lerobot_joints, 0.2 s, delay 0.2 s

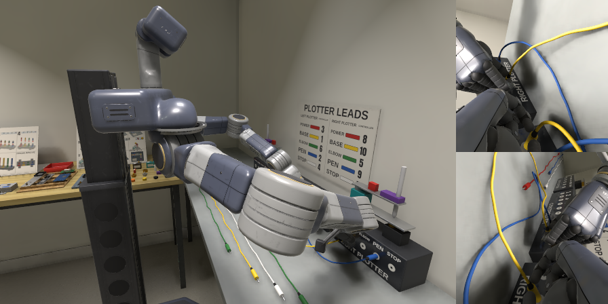R joints 67 86 -113 84 -38 35 59, 545 -270 43, 58 3 -82, -1 100 3, 5, tips 18 32 107, 19 59 108, 7 45 63, -10 43 55, -22 42 51. L joints 1 84 -106 75 57 -36 -11, 545 -143 45, 58 9 -81, 1 99 12, 5, tips 18 -32 106, 19 -59 109, 7 -45 63, -11 -43 55, -22 -42 50. Torso joints 526. Base. Camera 39 -736 486, 29 92 -27, 95 -30 -1
{"right_j1.pos": 67.3, "right_j2.pos": 86.4, "right_j3.pos": -112.5, "right_j4.pos": 84.3, "right_j5.pos": -38.3, "right_j6.pos": 34.7, "right_j7.pos": 59.2, "right_grip.pos": 5, "right_thumb_x.pos": 18.0, "right_thumb_y.pos": 32.4, "right_thumb_z.pos": 106.9, "right_index_x.pos": 18.5, "right_index_y.pos": 59.1, "right_index_z.pos": 107.7, "right_middle_x.pos": 6.8, "right_middle_y.pos": 45.1, "right_middle_z.pos": 62.6, "right_ring_x.pos": -10.4, "right_ring_y.pos": 43.2, "right_ring_z.pos": 55.4, "right_little_x.pos": -22.0, "right_little_y.pos": 42.4, "right_little_z.pos": 50.8, "left_j1.pos": 1.0, "left_j2.pos": 84.5, "left_j3.pos": -106.1, "left_j4.pos": 74.7, "left_j5.pos": 57.4, "left_j6.pos": -35.7, "left_j7.pos": -10.5, "left_grip.pos": 5, "left_thumb_x.pos": 17.5, "left_thumb_y.pos": -32.3, "left_thumb_z.pos": 106.5, "left_index_x.pos": 18.7, "left_index_y.pos": -58.6, "left_index_z.pos": 108.9, "left_middle_x.pos": 6.7, "left_middle_y.pos": -45.0, "left_middle_z.pos": 63.0, "left_ring_x.pos": -10.6, "left_ring_y.pos": -43.0, "left_ring_z.pos": 55.3, "left_little_x.pos": -22.0, "left_little_y.pos": -41.9, "left_little_z.pos": 50.3, "t1.pos": 526.2, "forward.pos": 0.0, "left.pos": 0.0, "turn_left.pos": 0.0}

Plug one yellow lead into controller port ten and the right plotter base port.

{"right_j1.pos": 67.9, "right_j2.pos": 87.2, "right_j3.pos": -113.5, "right_j4.pos": 85.8, "right_j5.pos": -38.3, "right_j6.pos": 33.8, "right_j7.pos": 60.7, "right_grip.pos": 6, "right_thumb_x.pos": 18.0, "right_thumb_y.pos": 32.0, "right_thumb_z.pos": 106.4, "right_index_x.pos": 18.7, "right_index_y.pos": 61.2, "right_index_z.pos": 107.7, "right_middle_x.pos": 6.8, "right_middle_y.pos": 44.1, "right_middle_z.pos": 68.8, "right_ring_x.pos": -9.4, "right_ring_y.pos": 39.9, "right_ring_z.pos": 60.6, "right_little_x.pos": -21.0, "right_little_y.pos": 40.4, "right_little_z.pos": 56.8, "left_j1.pos": 0.8, "left_j2.pos": 84.3, "left_j3.pos": -105.8, "left_j4.pos": 75.0, "left_j5.pos": 58.3, "left_j6.pos": -36.6, "left_j7.pos": -10.0, "left_grip.pos": 7, "left_thumb_x.pos": 17.7, "left_thumb_y.pos": -31.7, "left_thumb_z.pos": 106.7, "left_index_x.pos": 17.7, "left_index_y.pos": -62.6, "left_index_z.pos": 108.9, "left_middle_x.pos": 6.7, "left_middle_y.pos": -44.0, "left_middle_z.pos": 70.2, "left_ring_x.pos": -10.6, "left_ring_y.pos": -41.0, "left_ring_z.pos": 59.3, "left_little_x.pos": -22.1, "left_little_y.pos": -40.9, "left_little_z.pos": 53.5, "t1.pos": 526.2, "forward.pos": -0.1, "left.pos": 0.0, "turn_left.pos": 0.0}
